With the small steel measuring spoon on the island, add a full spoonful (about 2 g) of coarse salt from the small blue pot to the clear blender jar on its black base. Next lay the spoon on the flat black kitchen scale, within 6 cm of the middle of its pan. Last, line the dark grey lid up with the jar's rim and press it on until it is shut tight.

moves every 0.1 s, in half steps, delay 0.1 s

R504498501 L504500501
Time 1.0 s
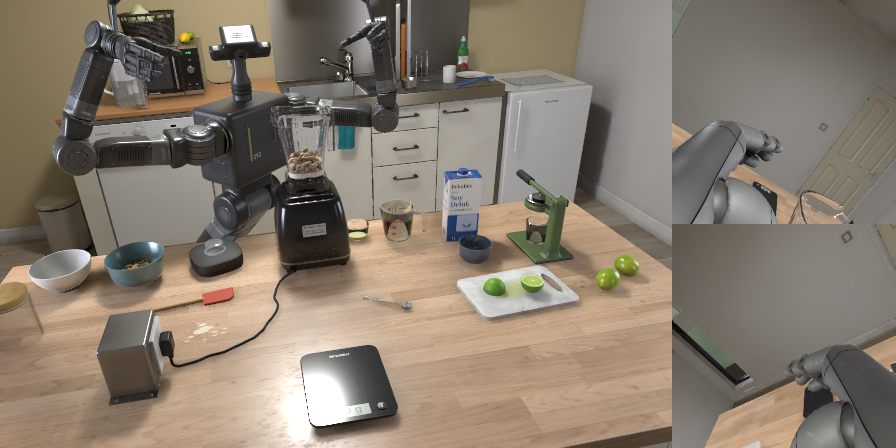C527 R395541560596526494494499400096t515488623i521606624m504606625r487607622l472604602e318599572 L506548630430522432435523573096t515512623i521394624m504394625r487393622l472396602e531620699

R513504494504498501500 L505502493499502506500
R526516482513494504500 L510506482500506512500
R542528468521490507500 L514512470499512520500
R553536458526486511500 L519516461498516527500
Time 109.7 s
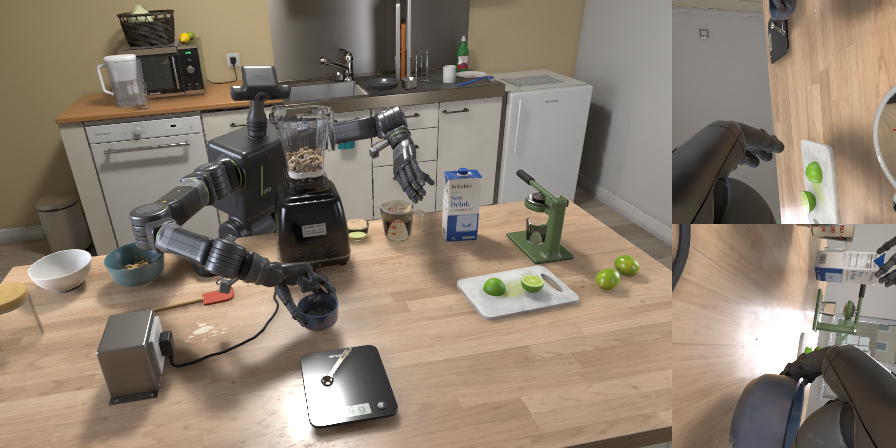C527 R474664480562563453560500580080t515501626i524594627m506596626r490543556l478542551e374634533 L544636568564569466547500588096t515512623i522395624m504394625r487393622l472395602e533622680

hold
hold
hold
Rt500523501m500486500
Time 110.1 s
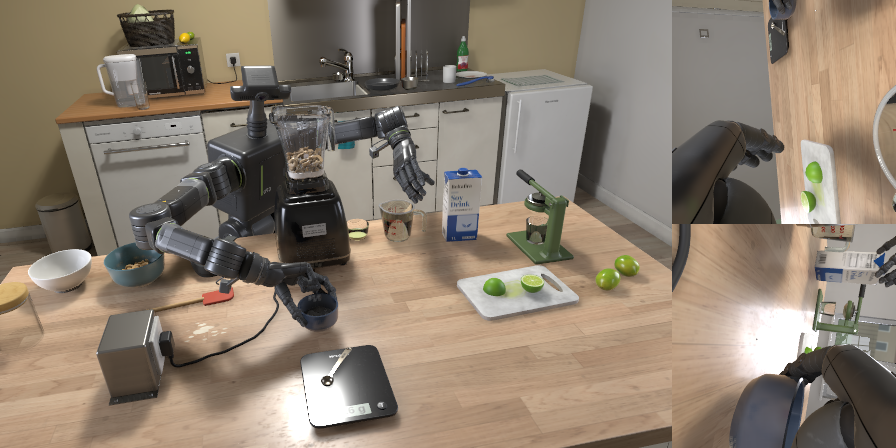C527 R474664480562563453560500580080t515501626i524594627m506596626r490543556l478542551e374634533 L544636568564569466547500588096t515512623i522395624m504394625r487393622l472395602e533622680

hold
hold
hold
hold
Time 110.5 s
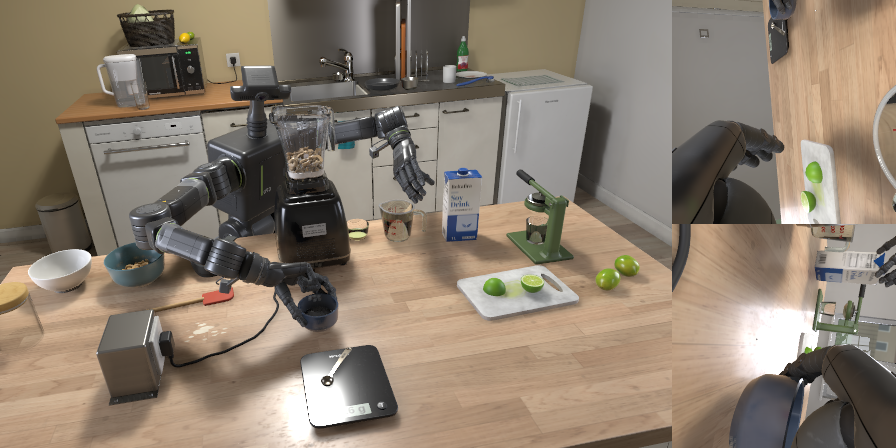C527 R474664480562563453560500580080t515500626i524594627m506596626r490543556l478542551e374634533 L544636568564569466547500588096t515512623i522395624m504394625r487393622l472395602e533622680

hold
hold
hold
hold
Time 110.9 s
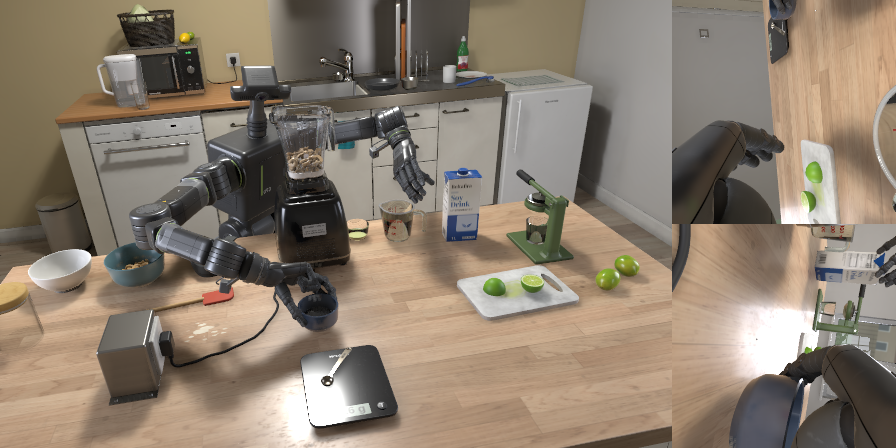C527 R474664480562563453560500580080t515500626i524594627m506596626r490543556l478542551e374634533 L544636568564569466547500588096t515512623i522395624m504394625r487393622l472395602e533622680

hold
hold
hold
hold
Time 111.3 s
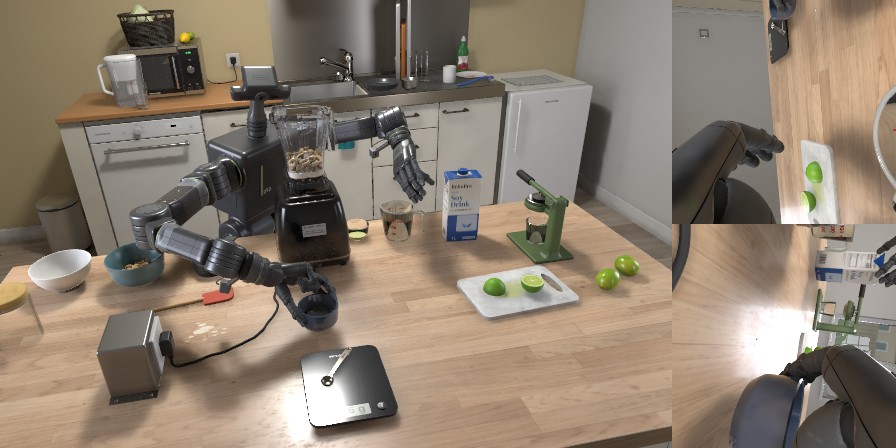C527 R474664480562563453560500580080t515500626i524594627m506596626r490543556l478542551e374634533 L544636568564569466547500588096t515512623i522395624m504394625r487393622l472395602e533622680

hold
hold
hold
hold
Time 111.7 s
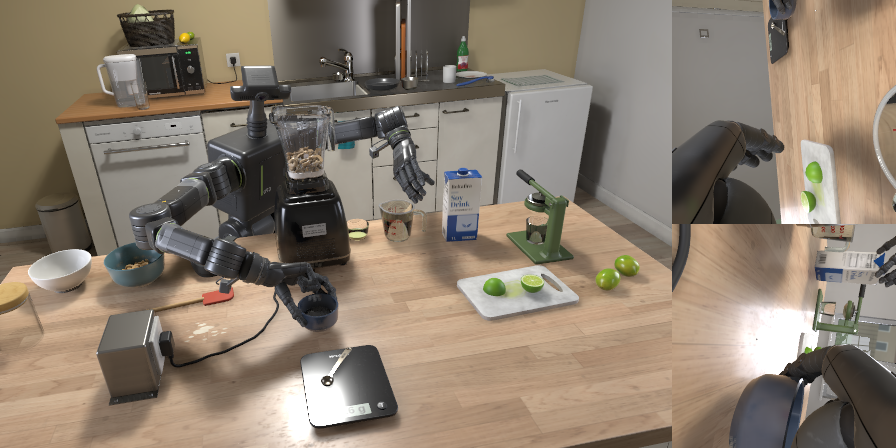C527 R474664480562563453560500580080t515500626i524594627m506596626r490543556l478542551e374634533 L544636568564569466547500588096t515512623i522395624m504394625r487393622l472395602e533622680

hold
hold
hold
hold
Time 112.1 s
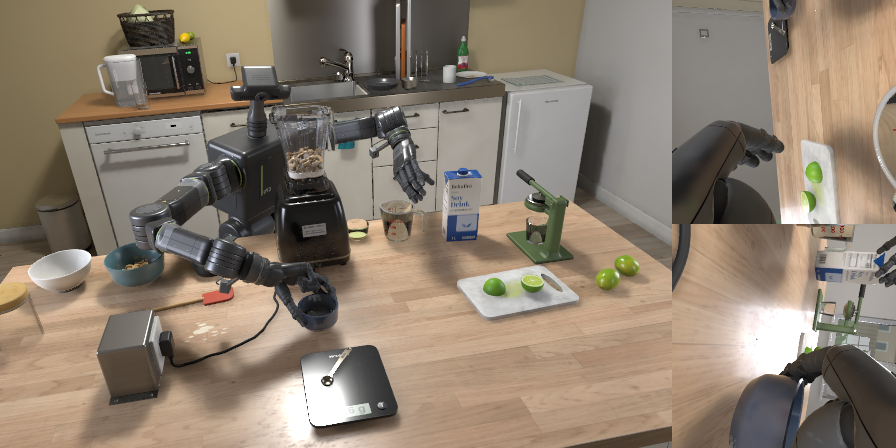C527 R474664480562563453560500580080t515500626i524594627m506596626r490543556l478542551e374634533 L544636568564569466547500588096t515512623i522395624m504394625r487393622l472395602e533622680

hold
hold
hold
Rt500522500i498488501
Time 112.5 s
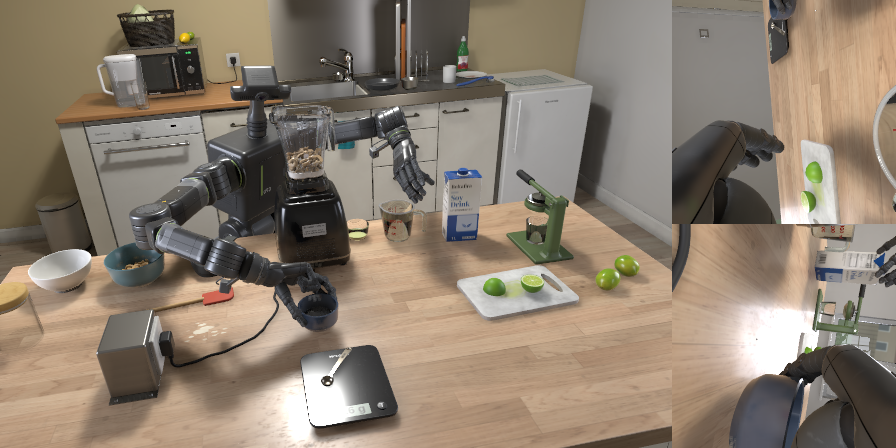C527 R474664480562563453560500580080t515500626i524594627m506596626r490543556l478542551e374634533 L544636568564569466547500588096t515512623i522395624m504394625r487393622l472395602e533622680

hold
hold
hold
hold
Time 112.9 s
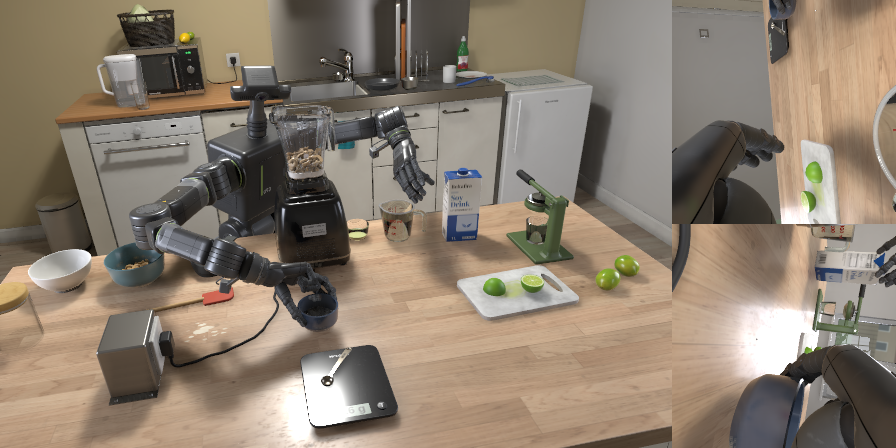C527 R474664480562563453560500580080t515500625i523594627m506596626r490543556l478542551e374634533 L544636568564569466547500588096t515512623i522395624m504394625r487393622l472395602e533622680

hold
hold
hold
R516496514500498500500
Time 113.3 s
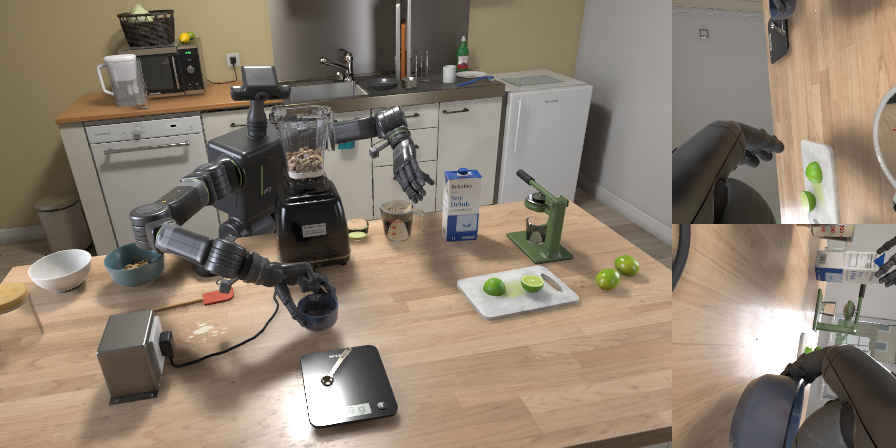C527 R474664480562563453560500580080t515500625i523594627m506596626r490543556l478542551e374634533 L544636568564569466547500588096t515512623i522395624m504394625r487393622l472395602e533622680

R534496526500494500500
R549496536498490500500e533488493
R558494542498488500500
R563492548500488500500
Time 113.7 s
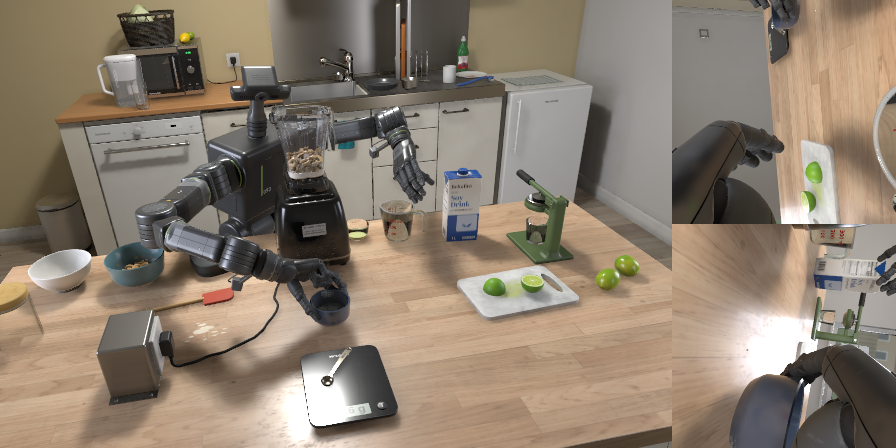C527 R480664484564563456557500582080t515500625i523594627m506596626r490543556l478542551e378633532 L544636568564569466547500588096t515512623i522395624m504394625r487393622l472395602e533622680

R565496549500488500500
R568496551500488500500
R566496551500490500500
R566494551500490498500
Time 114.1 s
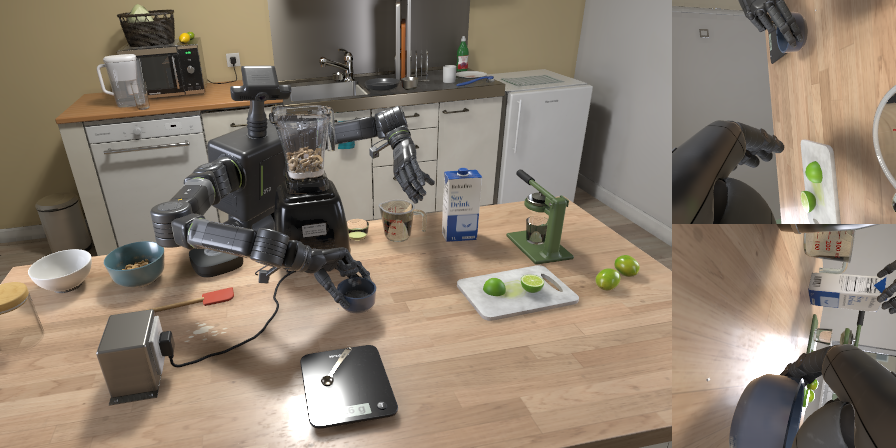C527 R497664496568563463548500588080t515500625i523594627m506596626r490543556l478542551e388633531 L544636568564569466547500588096t515512623i522395624m504394625r487393622l472395602e533622680

R566496553500490498500
R564496554500490500500t499522501i500489501
R564494554500490500500
R564496554500490500500
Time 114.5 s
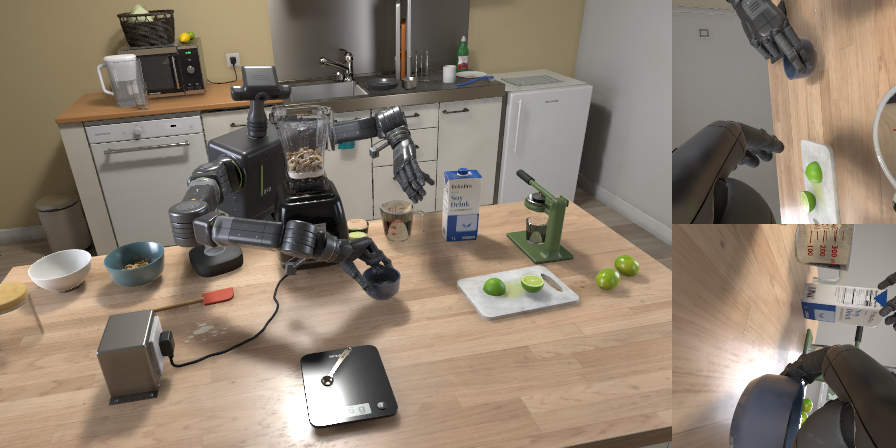C527 R512663507571563468541500591080t515500625i524594627m506596626r490543556l478542551e398633531 L544636568564569466547500588096t515512623i522395624m504394625r487393622l472395602e533622680

R564496554500492500500
R564496556500492498500e558492512
R564496554498492498500e562496514
R560494552498494500500e559506516
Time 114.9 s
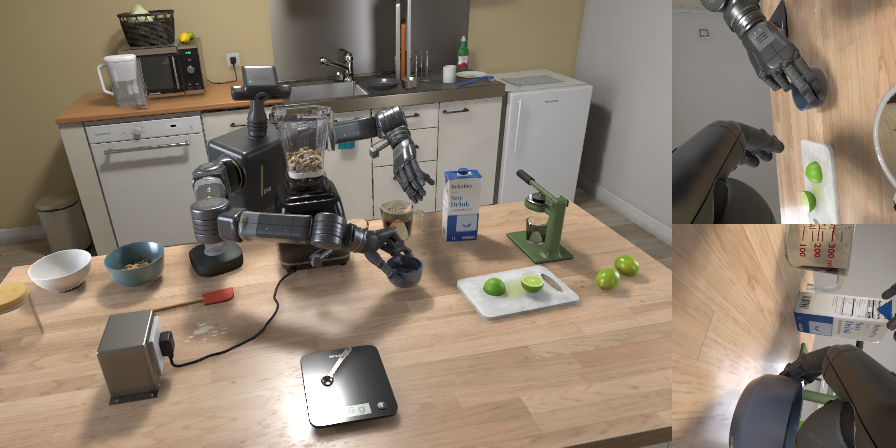C527 R526664519573563473535500594080t515500625i524594627m506596626r490543556l478542551e411633533 L544635568564569466547500588096t515512623i522395624m504394625r487393622l472395602e532622680

R556502551500494500500e557516516
R539508537
R519522522500498500500
R505518509
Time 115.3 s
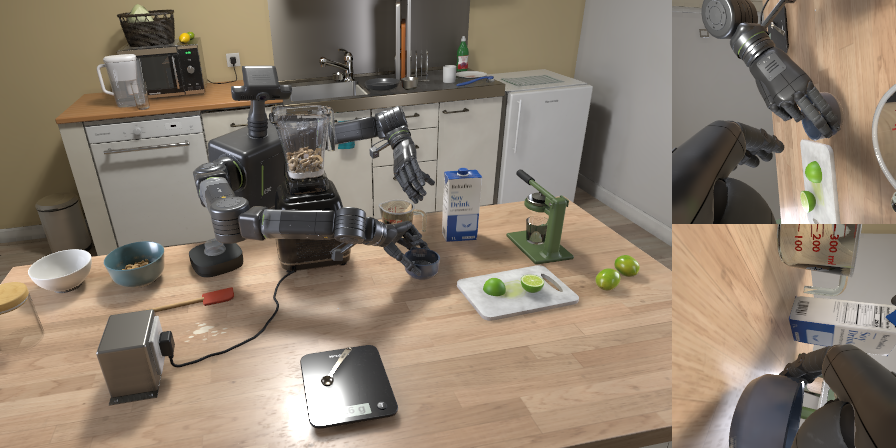C527 R537666527574563475532500595080t515500625i524594627m506596626r490543556l478542551e421635536 L545636568564569466547500588096t515512623i522395624m504394625r487393622l472395602e532622680

R501516504
R498510502
R498508502t500517501i499491501m500490500
Rt500506500i500497500m500497500
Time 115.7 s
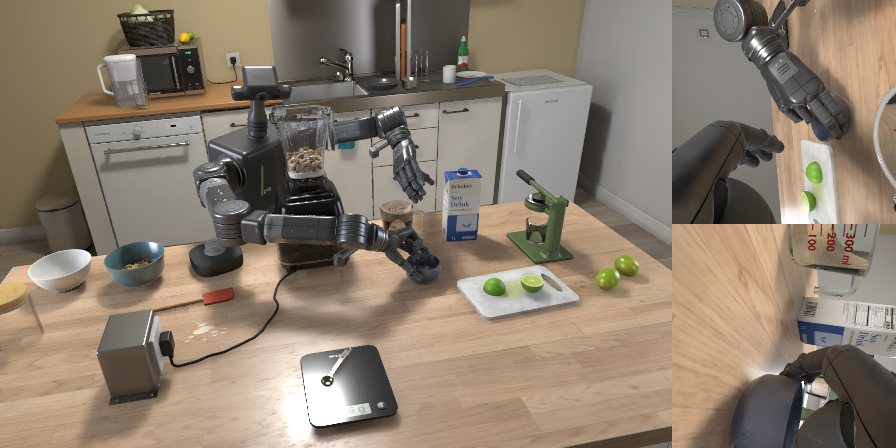C527 R537670528574563476531500595080t515500625i524594627m506596626r490543556l478542551e422637537 L544635568564569466547500588096t515512623i522395624m504394625r487393622l472395602e532622680

Rt500499500i500501500m500501500
Rt500499500i500502500
Rt499499500i500502500m500502500
Rt499499500i500502500m500502500
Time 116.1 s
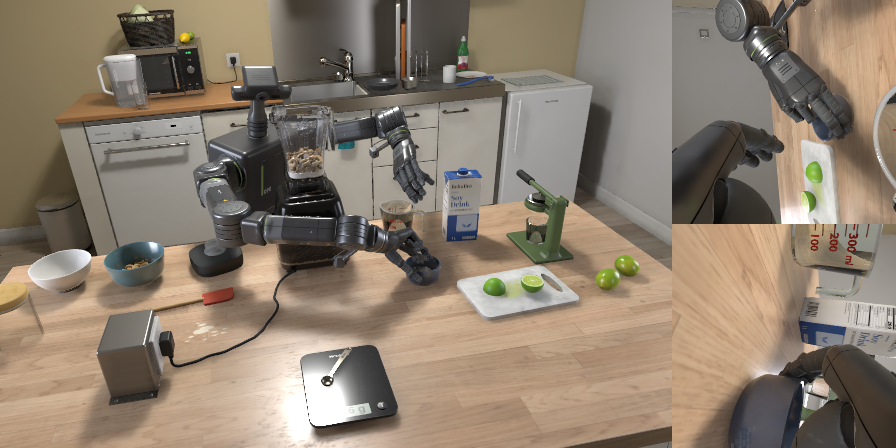C527 R537670528574563476531500595084t516497625i524596626m506597626r490543556l478542551e422637537 L544635568564569466547500588096t515512623i522395624m504394625r487393622l472395602e532622680

Rt499495499i500506499m500507500r500499501l500499501
Rt500492499i500507499m500508500r500499502
Ri499506498m500506499r500498506l501498505
Rt500495499i499504499r500499504l500499504
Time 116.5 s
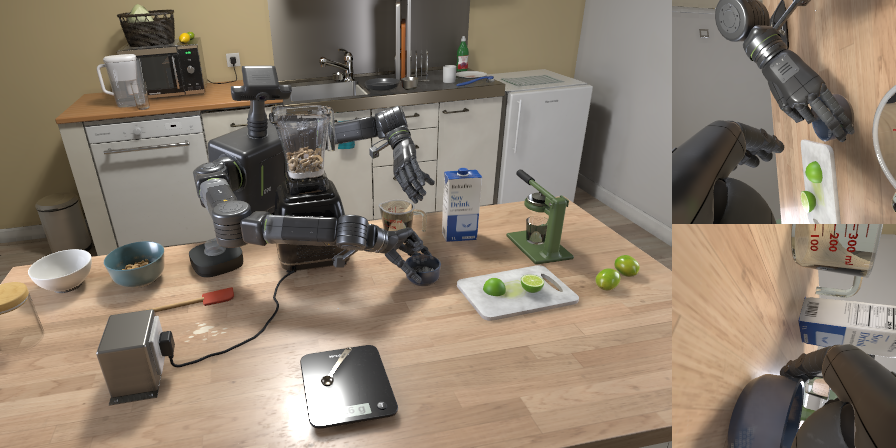C527 R537670528574563476531500595096t515492624i525603625m506605626r490542557l478541552e422637537 L544636568564569466547500588096t515512623i522395624m504394625r487393622l472395602e532622680

Rr500499507l501499506
Rm500501500r500499505
Rl501499503
hold
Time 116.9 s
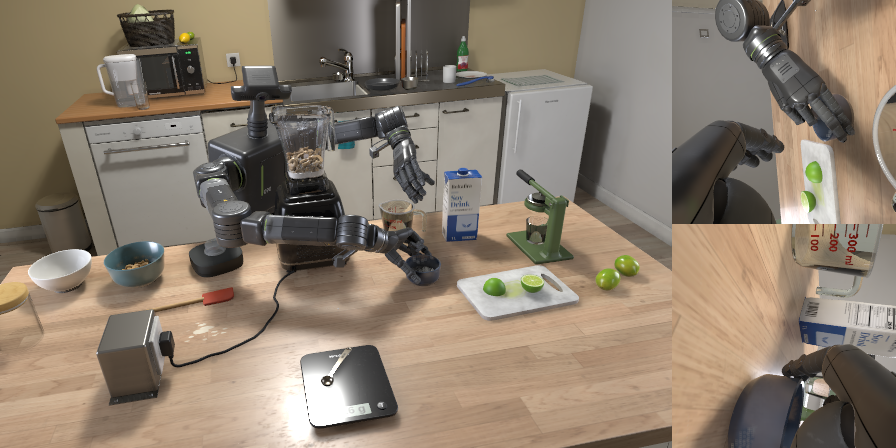C527 R537670528574563476531500595096t515488623i524604625m506606625r490540565l479540558e422637537 L544636568564569466547500588096t515512623i522395624m504394625r487393622l472395602e532622680

Rr500500501l500500501
Rl500500501
hold
R497488505
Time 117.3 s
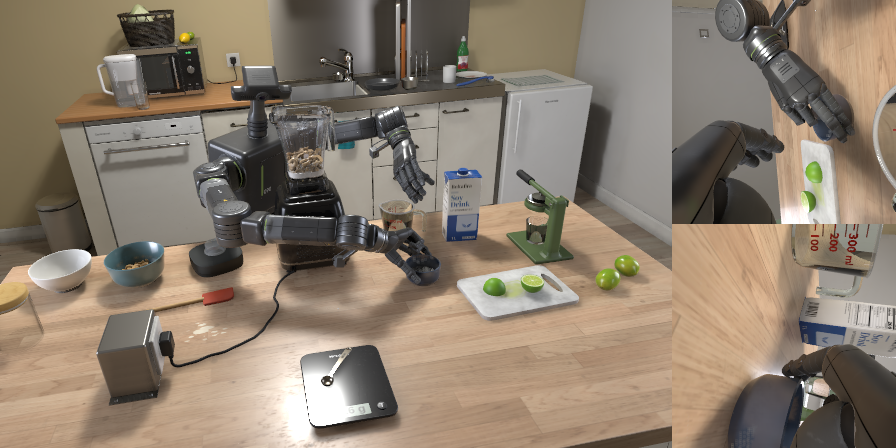C527 R537670528574563476531500595096t515488623i524605625m506607625r490540566l479539559e422637537 L544636568564569466547500588096t515512623i522395624m504394625r487393622l472395602e532622680

R495476505
R491460505
R483448506500498498500
R460440500499496492500e462478487
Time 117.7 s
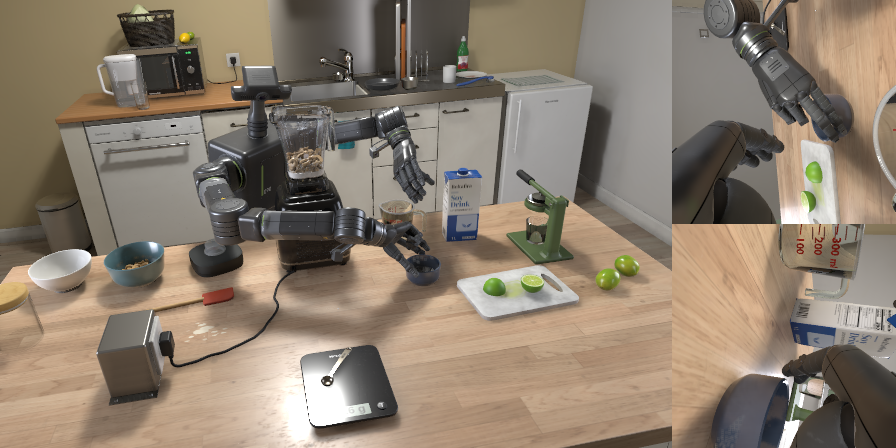C527 R536664528574563476531500595096t515488623i524605625m506607625r490540566l479539560e421636536 L544636568564569466547500588096t515512623i522395624m504394625r487393622l472395602e532622680

R434440491500492488500e433488483
R415448484501490482500e418506479
R406460479501492478500e405520483 L498500498
R406472475499496480500e404524489 L493510481
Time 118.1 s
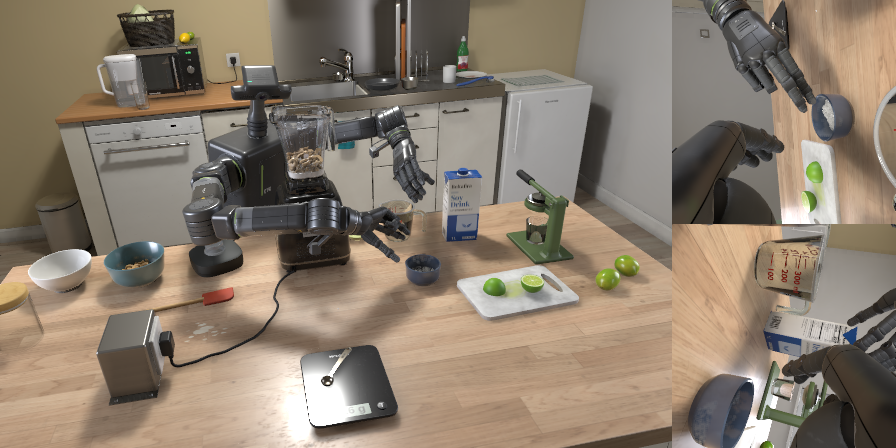C527 R521653526582554480526497597096t515488623i524605625m506607625r490540566l479539560e407633532 L544636568564569466547500588096t515512623i522395624m504394625r487393622l472395602e532622680

R408470474499500480500e408518495 L486518458498502500500
R406474475501504482500e407516501 L481532438498504502500
R406472475504510485500e402512510 L477538422498504502500
R406472477509516489500e402506518 L472542415496502503500
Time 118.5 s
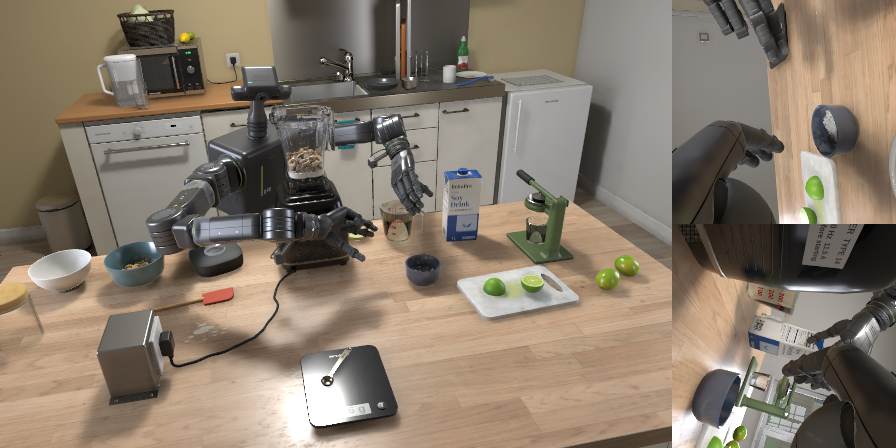C527 R501646519588542479527492596096t515488623i524605625m506607625r490540566l479539560e385637531 L541641557563569465549501587096t515512623i522395624m504394625r487393622l472395602e530624672

R406480479513520492500 L472546413496500501500
R419482483520522495500 L472546417497494496500
R434486487524524499500 L473548421499490494500
R450490489524522501500 L480546440499492494500
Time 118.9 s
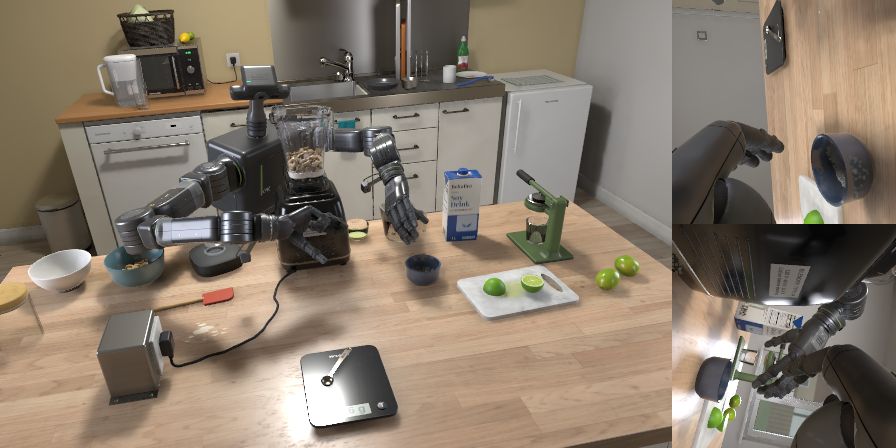C527 R482642514586540469541480589096t515488623i524605625m506607625r490540566l479539560e364638536 L535651538564569465546501589096t515512623i522395624m504394625r487393622l472395602e520628654

R460494491524518501500 L487540463499496496500
R473494496520514501500 L496524484500498498500
R482494499516510502500
R490496501
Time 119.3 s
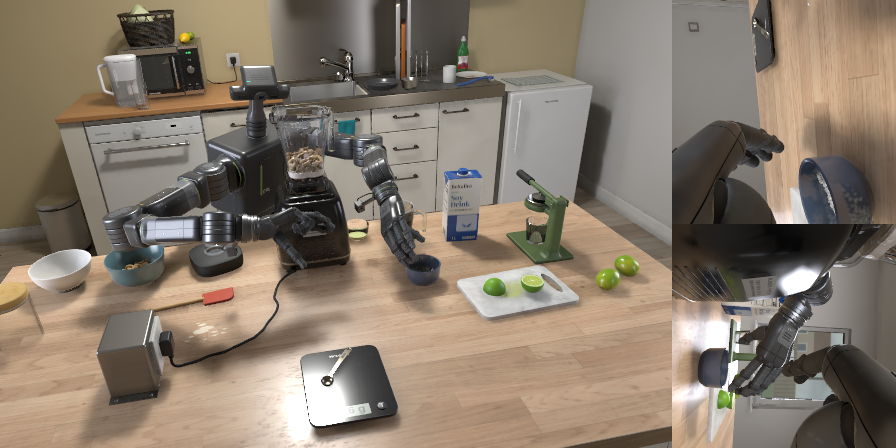C527 R474642511582547466552466578096t515488623i524605625m506607625r490540566l479539560e355638540 L533659530567567468544500590096t515512623i522395624m504394625r487393622l472395602e512632645

R496498503502502502500
hold
hold
hold
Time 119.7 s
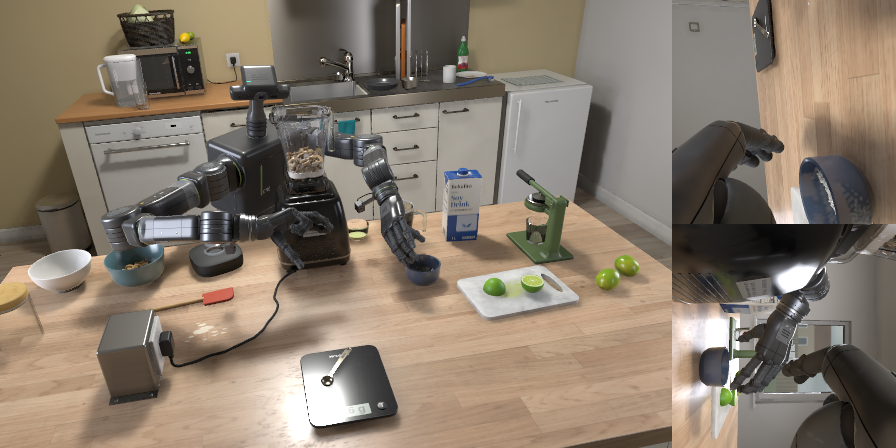C527 R473642511581548466554464577096t515488623i524605625m506607625r490540566l479539560e354638540 L533659530567567468544500590096t515512623i522395624m504394625r487393622l472395602e512632645

hold
hold
hold
hold
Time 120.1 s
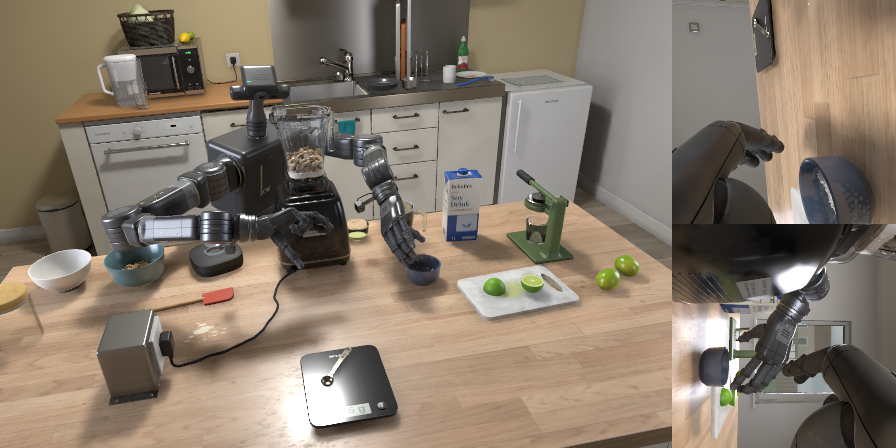C527 R473642511581548466554465577096t515488623i524605625m506607625r490540566l479539560e354638540 L533659530567567467544500590096t515512623i522395624m504394625r487393622l472395602e512632644

hold
hold
L506512499
L511528494
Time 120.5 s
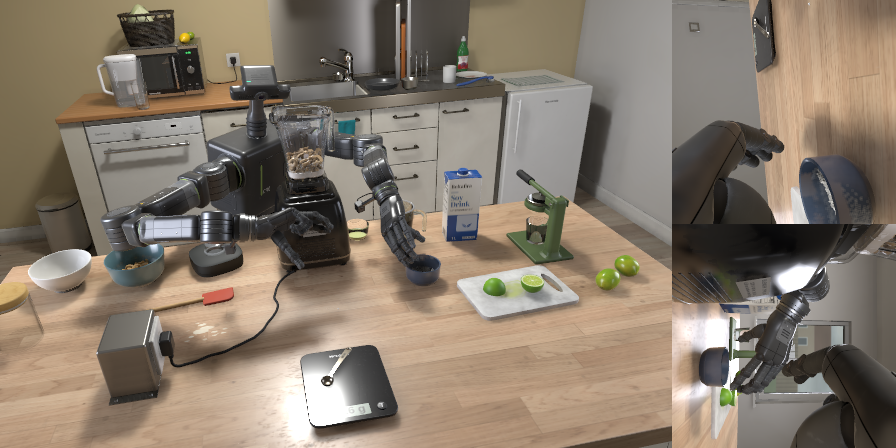C527 R473642511581548466554465577096t515488623i524605625m506607625r490540566l479539560e354638540 L533659530567567468544500590096t515512623i522395624m504394625r487393622l472395602e512632645

L511536494500500498500
L511532494
L510524497
L506518499
